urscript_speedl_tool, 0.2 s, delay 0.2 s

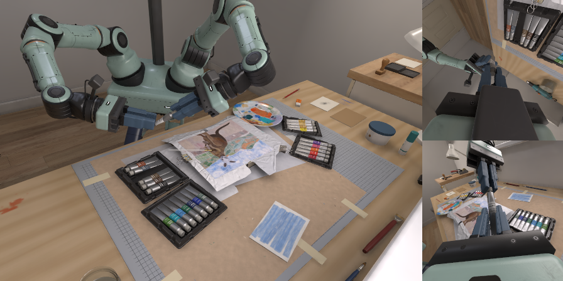R -119 384 593, 99 16 1, 1 0 -100, 18. L -50 351 594, -81 59 -1, 36 48 -80, 12. Camera 561, 6 59 81, 100 -10 0

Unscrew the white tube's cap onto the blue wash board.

speedl(in_tool([0.000, 0.000, 0.000, 0.00, 0.00, 0.00]), a=5) # right
rq_move(215) # right
speedl(in_tool([0.000, 0.005, -0.001, -0.03, 0.01, -1.05]), a=5) # left
rq_move(181) # left
